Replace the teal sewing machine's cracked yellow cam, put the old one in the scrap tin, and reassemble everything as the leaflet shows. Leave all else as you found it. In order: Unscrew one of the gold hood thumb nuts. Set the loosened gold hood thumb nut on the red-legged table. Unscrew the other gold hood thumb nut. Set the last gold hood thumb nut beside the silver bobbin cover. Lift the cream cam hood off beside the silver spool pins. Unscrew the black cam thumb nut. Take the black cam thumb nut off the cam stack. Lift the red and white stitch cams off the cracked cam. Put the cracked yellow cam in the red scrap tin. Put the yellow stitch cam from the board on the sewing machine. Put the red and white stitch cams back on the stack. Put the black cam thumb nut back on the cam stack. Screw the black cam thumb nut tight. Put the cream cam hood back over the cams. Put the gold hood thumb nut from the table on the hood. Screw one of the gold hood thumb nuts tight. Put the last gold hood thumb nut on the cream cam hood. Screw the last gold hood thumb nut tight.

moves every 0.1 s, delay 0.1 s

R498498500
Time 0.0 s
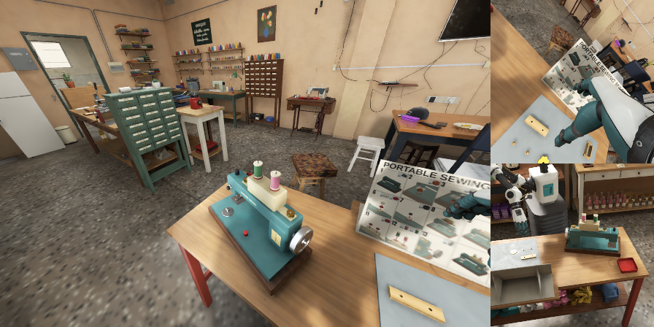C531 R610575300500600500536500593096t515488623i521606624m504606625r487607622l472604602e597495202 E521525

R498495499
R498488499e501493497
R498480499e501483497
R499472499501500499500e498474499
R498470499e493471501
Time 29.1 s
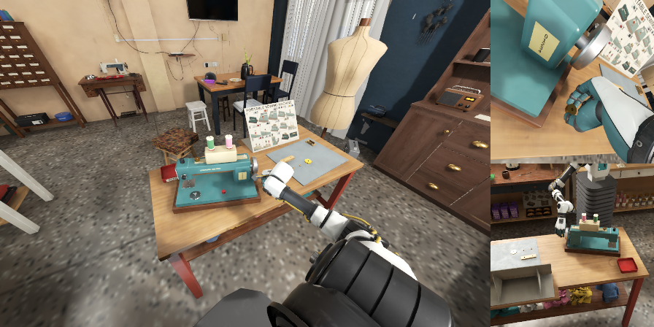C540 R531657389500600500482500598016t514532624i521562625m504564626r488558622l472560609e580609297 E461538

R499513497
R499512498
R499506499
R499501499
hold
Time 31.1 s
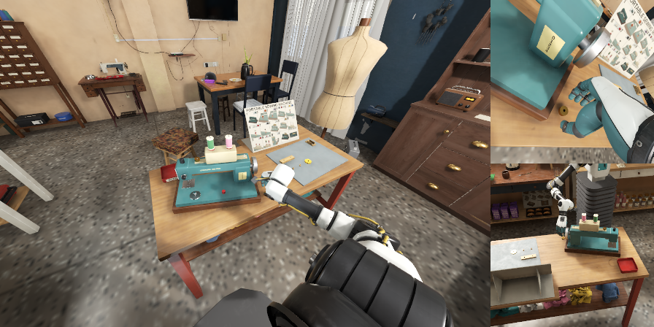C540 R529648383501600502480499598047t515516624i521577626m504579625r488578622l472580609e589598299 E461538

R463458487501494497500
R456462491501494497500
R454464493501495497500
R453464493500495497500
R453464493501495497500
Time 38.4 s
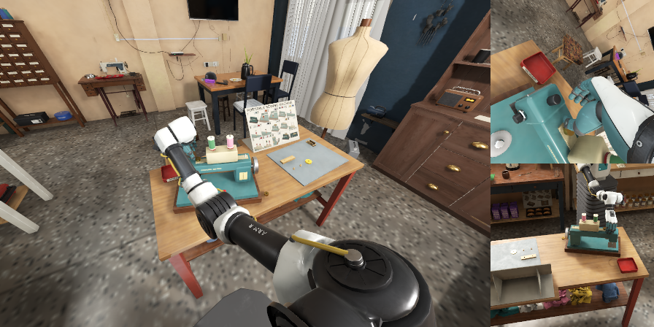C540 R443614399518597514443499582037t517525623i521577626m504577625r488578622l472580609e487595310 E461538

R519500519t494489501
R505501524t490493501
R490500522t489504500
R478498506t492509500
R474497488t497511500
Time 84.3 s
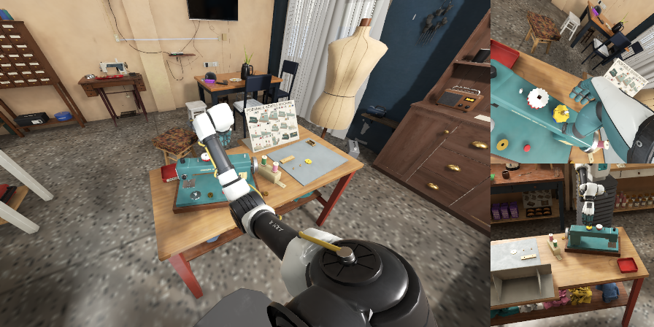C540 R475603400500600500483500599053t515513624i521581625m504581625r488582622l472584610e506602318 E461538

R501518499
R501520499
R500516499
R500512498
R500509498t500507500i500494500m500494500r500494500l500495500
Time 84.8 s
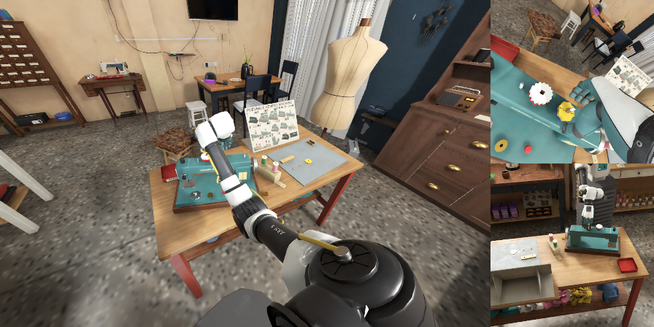C540 R476611401501600500483500599053t515513624i521581625m504581625r488582622l472584610e508606316 E461538

R500504498t500512500i500488500m500488500r500488500l500489500
R500501499t500508500i500492500m500492500r500491500l500494500
R499499499t500506499i500498499m500499499r500494499l500494500
Rt501513497i500496499m500499499
Rt502521495i500491498m501496499
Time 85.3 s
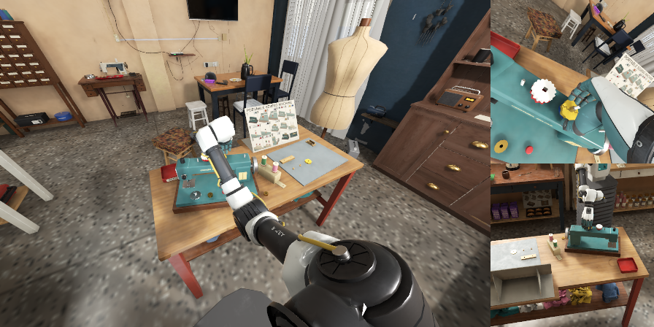C540 R476614401500600500483500599038t515520624i521574625m504574625r488571622l472574610e509607315 E461538

Rm501495499
R500498499t501520495i499488498m500493498r500498500l500498500
R500496499
R500488499
R500478499
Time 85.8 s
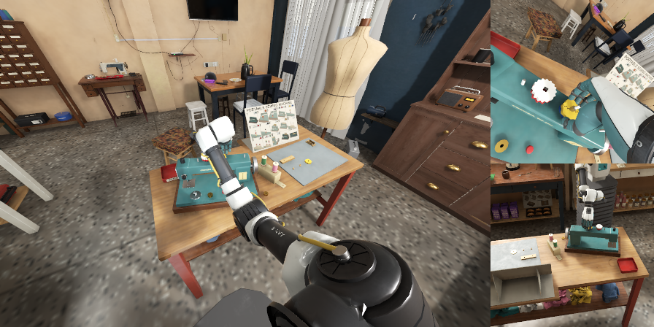C540 R476613401500600500483500599036t515522624i521573625m503574625r488569621l472571610e509607315 E461538

R500469499
R500467499
R500476499
hold
hold
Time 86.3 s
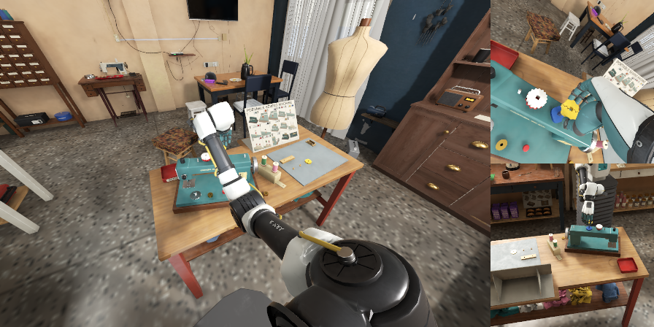C540 R476602401500600500483500599036t515523624i521573625m503574625r488569621l472571610e506602319 E461538

hold
R499484498
R499471499
R499475499
hold
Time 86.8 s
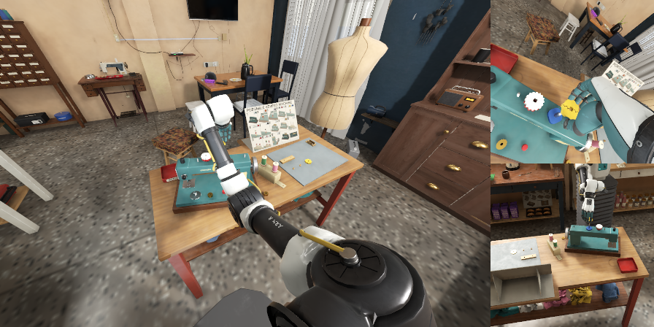C540 R476595401500600500483500599036t515523624i521573625m503574625r488569621l472571610e504597321 E461538

hold
hold
B501502500
R500497498 B506509501
B513519502
B519529502
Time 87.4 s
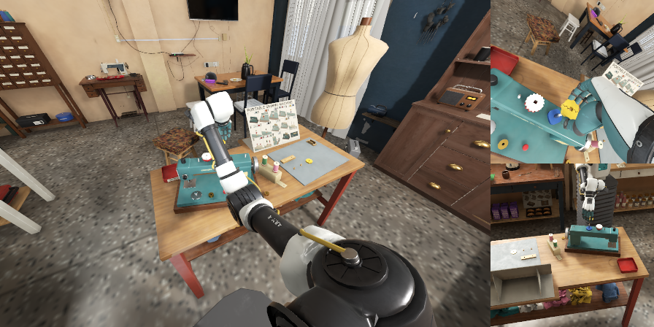C540 R474594401500600500483500599036t515523624i521573625m503574625r488569621l472571610e501597321 E461538

B524538503
R496499499 B529546504
B532551504
B534554504
B535555504
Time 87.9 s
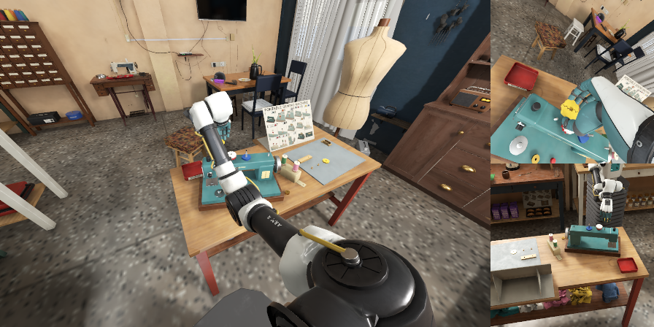C540 R475595401501600500483500599036t515523624i521573625m503574625r488569621l472571610e507597321 E461538

B535554504
B533550504
B531547504
B525540504
B520532503
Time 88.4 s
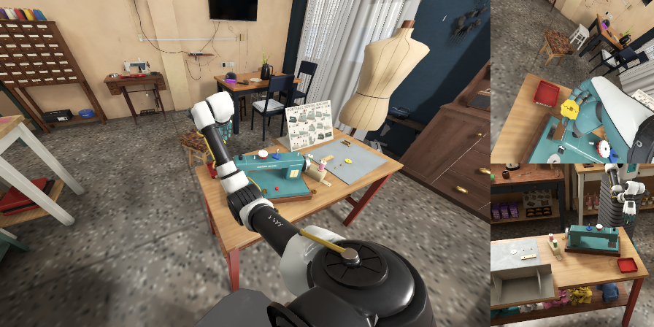C540 R476595401501600500483500599036t515523624i521573625m503574625r488569621l472571610e506597321 E461538

B514523502
B508513501
B504505500
B507506501
B515512502
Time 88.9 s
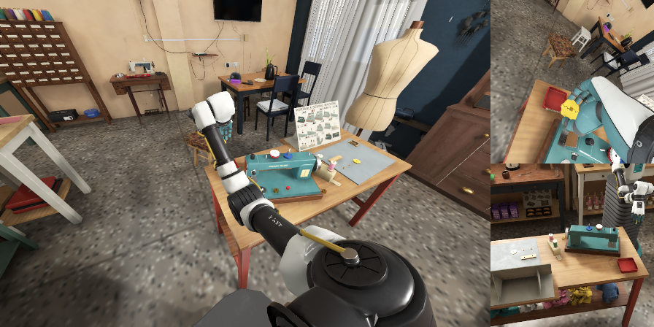C540 R476594401500600500483500599036t515523624i521573625m503574625r488569621l472571610e503597321 E461538

B524519503
B531525504
B536530505
B540534505
B542535505
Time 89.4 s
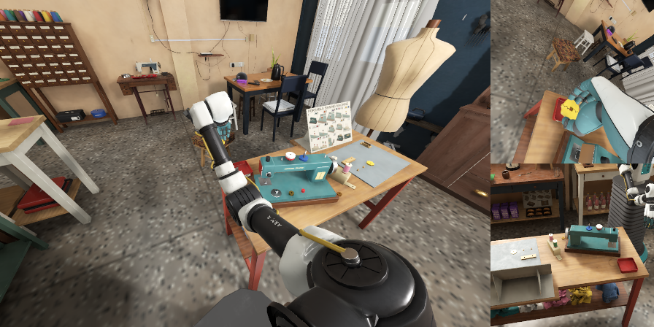C540 R475595401501600500483500599036t515523624i521573625m503574625r488569621l472571610e503597321 E461538

B542534505
B539532505
B536530505
B531525504
B523519503
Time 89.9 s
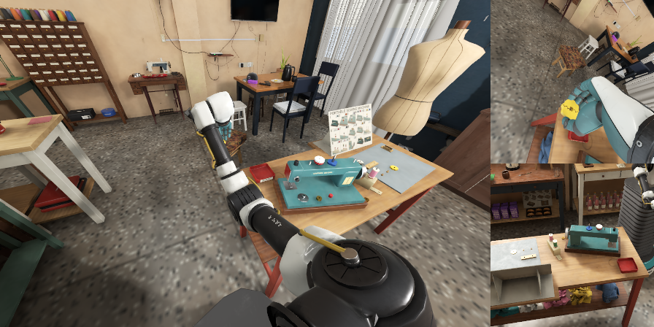C540 R476595401501600500483500599036t515523624i521573625m503574625r488569621l472571610e507597320 E461538

B515513502
hold
hold
hold
hold
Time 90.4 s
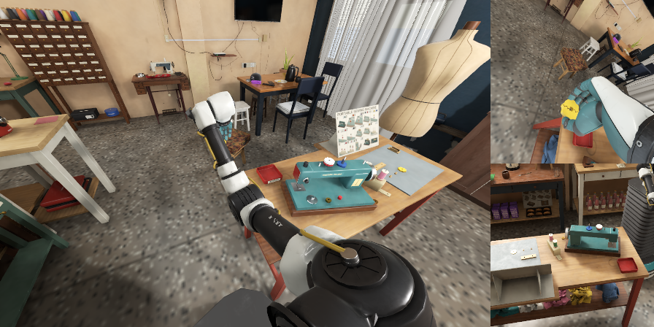C540 R476594401500600500483500599036t515523624i521573625m503574625r488569621l472571610e504597321 E461538

hold
hold
hold
hold
hold
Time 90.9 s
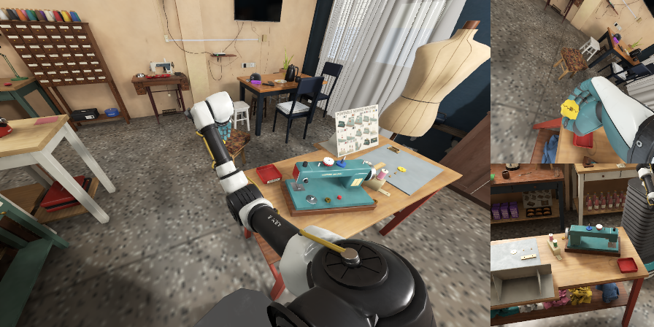C540 R476595401501600500483500599036t515523624i521573625m503574625r488569621l472571610e504597321 E461538

hold
hold
R507505501500501500500
R516512505500503500500
R527521509500505500500
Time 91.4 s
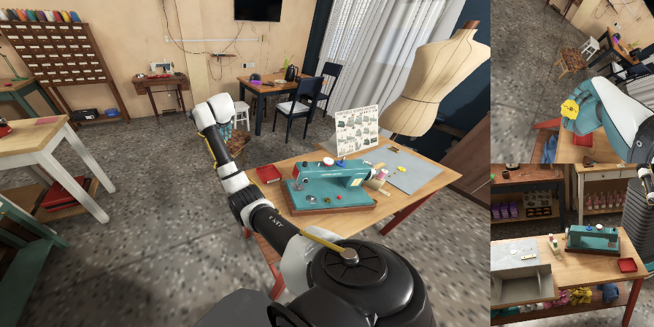C540 R479597402500600500485500599036t515523624i521573625m503574625r488569621l472571610e507599321 E461538

R534527512500506500500
R538530513500506500500
R539531513501506500500
R538531513501507500500
R538531513500507500500
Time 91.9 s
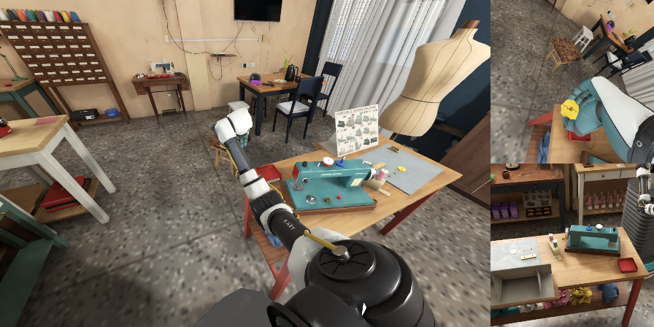C540 R497613409500600500496500600036t515523624i521573625m503574625r488569621l472571610e525606321 E461538

R539531513500507500500
R539531514500507500500
R539531514501507500500
R539531514501507500500
R539531513501507500500
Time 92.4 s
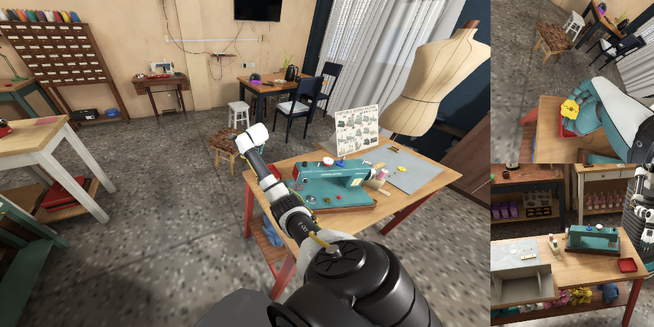C540 R515629416500600500507500600036t515523624i521573625m503574625r488569621l472571610e537607320 E461538

R539531513500506500500
R539531513500506500500
R537530513501507500500
R529528510501506500500
R519525506
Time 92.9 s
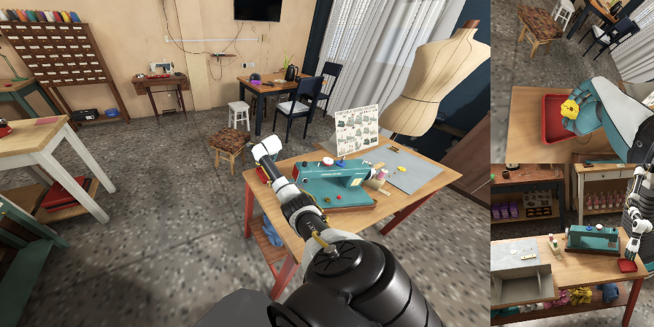C540 R536647424500600499519501598036t515523624i521573625m503574625r488569621l472571610e545606320 E461538

R509514502
hold
R500498498
hold
R500498498500501500500
hold
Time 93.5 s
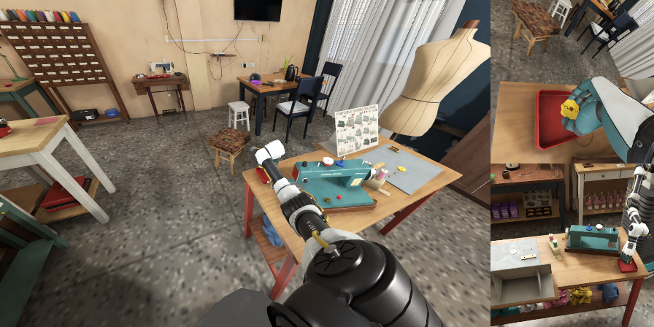C540 R538651425500600500520500598036t515523624i521573625m503574625r488569621l472571610e545606321 E461538

hold
R496510498
R493522497500500499500t500519495i500488497m501493499
R494526497
R498519498
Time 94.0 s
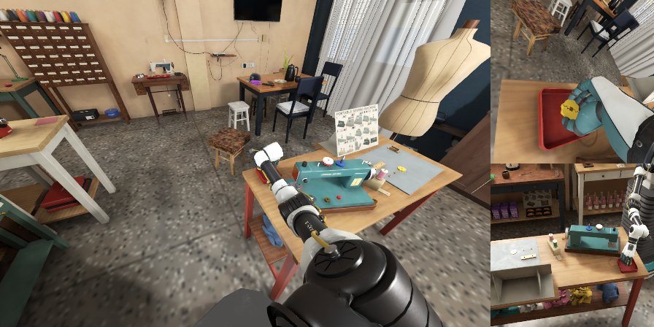C540 R537656425500600499521501598036t515523624i521573625m503574625r488569621l472571610e542606321 E461538

R500513499
R500509499
R500505498
Rt503519496
hold
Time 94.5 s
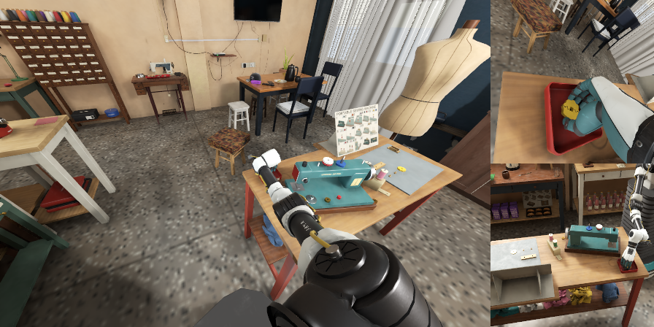C540 R536664425501600500521500598035t513523624i521573625m504574625r488569621l472571610e539606321 E461538

hold
Rt502510498i499494499m500496499
Rt500500499i500500501m500500501
Rt500498500i500502500m500502500r500502500l500502500
Rt499496500i500504500m500505500r500505500l500505500
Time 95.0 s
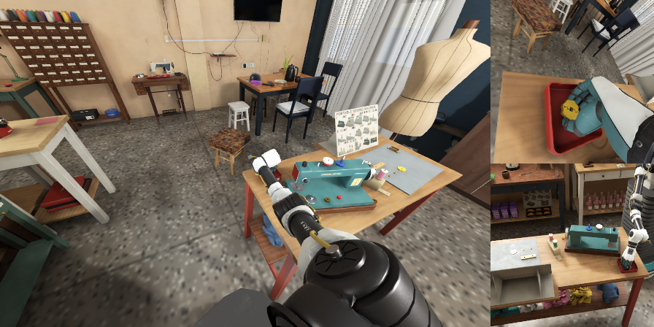C540 R536664425501600500521500598038t514521624i521573626m504574626r488569621l472571610e539606321 E461538

Rt500497500i500505500m500506500r500506500l500506500
Rt500497500r500504500
Ri500504500m500503500
Ri500504500m500503500
hold
Ri501503500
R500491498
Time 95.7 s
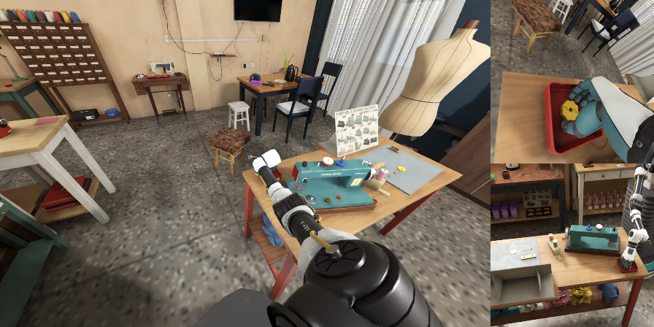C540 R536664425501600500521500598047t513517624i521579625m504580625r488575621l472577610e539606321 E461538

R499474498
R497457502500499500500t501496500i500502500m500501500r500507500l500507500
R493448508500497500500i499501500
R489446514500496500500i499500500
R486447516500495500500
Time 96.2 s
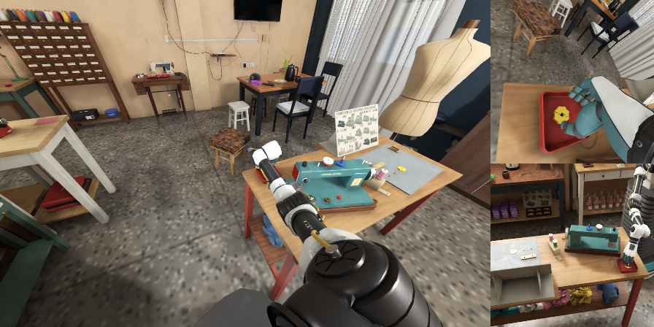C540 R534648428501600500518500598053t514514624i522582625m504582625r488581621l472583610e540602324 E461538

R486448517500495500500
R486449517500495500500t501499500
R487453515500495500500
R489460512500496500500
R493472507500497500500
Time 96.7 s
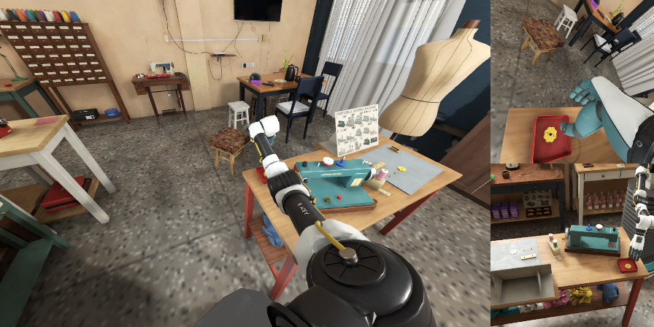C540 R528625436500600500511500599054t515513624i521581625m504582625r488582621l472584610e532589332 E461538

R497486502
hold
hold
hold
B499499500
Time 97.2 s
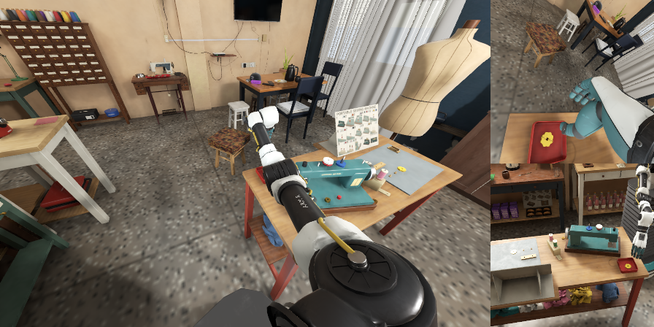C540 R527619438500600499508501600054t515512624i521581625m504582625r488582621l472584610e529583335 E461538

B495496499
B490492499
B484487498
B478483497
B474479497
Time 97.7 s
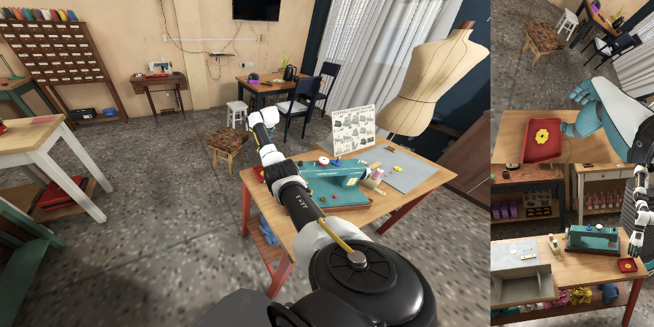C540 R528619438501600500508500600054t515512624i521581625m504582625r488582621l472584610e530583335 E461538

B471477496
B468474496
B466473496
B464472496
B463471495
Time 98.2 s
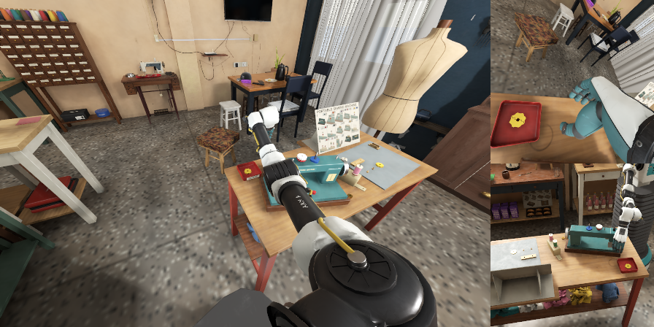C540 R527619438500600499508501600054t515512624i521581625m504582625r488582621l472584610e530583334 E461538

B464471495
B466472495
B468474496
B470476497
B474480497
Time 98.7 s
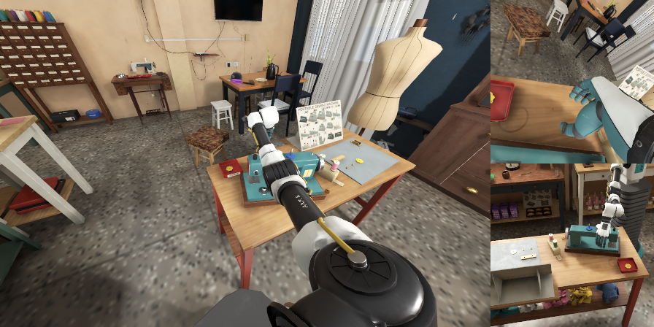C540 R526619438500600499508501600054t515512624i521581625m504582625r488582621l472584610e526583335 E461538

B479484497
B484487498
B490491499
B495496499
B498498499
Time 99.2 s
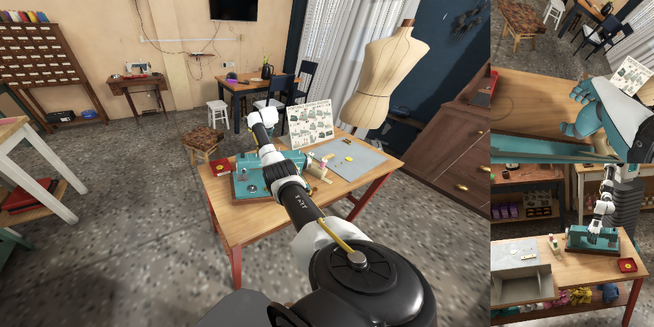C540 R526619438500600500508500600054t515512624i521581625m504582625r488582621l472584610e528583335 E461538

B499496500
B498493500
B496489499
B495486499
B494482499
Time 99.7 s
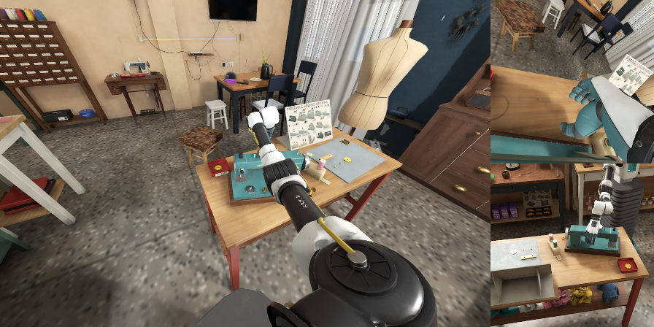C540 R527619438501600500508500600054t515512624i521581625m504582625r488582621l472584610e530583335 E461538

B493479499
B491476499
B490473499
B490470498
B489467498
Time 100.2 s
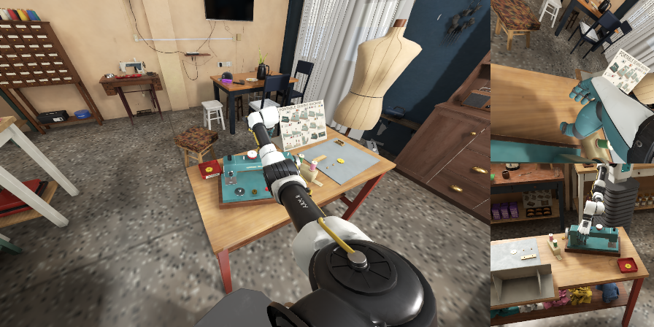C540 R527619438501600500508500600054t515512624i521581625m504582625r488582621l472584610e528583334 E461538

B487466498
B486464498
B486461498
B486459498
B486458498
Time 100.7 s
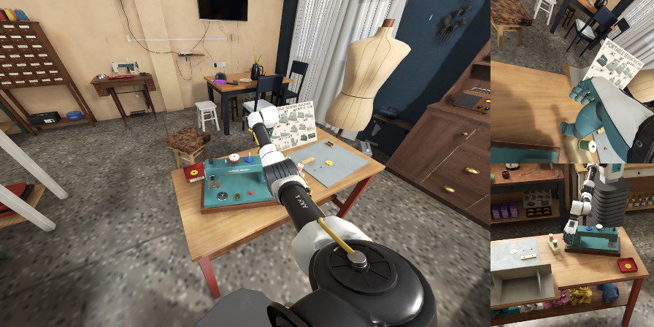C540 R527619438500600500508500600054t515512624i521581625m504582625r488582621l472584610e530583335 E461538

B485457497
B484457497
B484456498
B484455498
B484455497
